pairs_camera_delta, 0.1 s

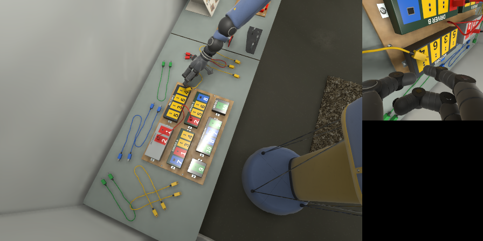R 23 -216 1198, -54 60 59, -50 33 -80, 0, tips 0 -23 165, 15 10 174, -15 -26 118. Base. Camera 2005, -5 -32 -95

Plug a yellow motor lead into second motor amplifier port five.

position x=+6 y=+4 z=-6 rotation rx=+5.3 ry=-6.9 rz=-5.7 thumb thumb_x=+0 thumb_y=+0 thumb_z=+0 index index_x=+0 index_y=+0 index_z=-1 middle middle_x=+0 middle_y=+1 middle_z=+0 | base forward=+0 left=+0 turn_left=+0.0
